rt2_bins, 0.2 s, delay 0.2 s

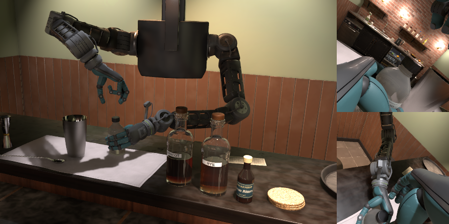R 533 -174 204, 0 0 -100, -27 96 0, 46, tips 15 16 124, 24 78 125, 6 78 125, -10 40 66. L 540 -184 60, 9 -95 -30, -100 -9 -4, 30, tips 15 -21 123, 21 -66 124, 4 -66 123, -12 -73 120. Base. Camera 1756 129 513, -96 -8 -27, -9 100 3

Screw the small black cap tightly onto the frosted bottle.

0 125 122 138 128 127 151 131 128 128 128 128 128 128 128 128 128 128 128 128 128 128 128 128 128 128 147 128 134 128 128 123 128 128 121 128 128 123 128 128 128 128
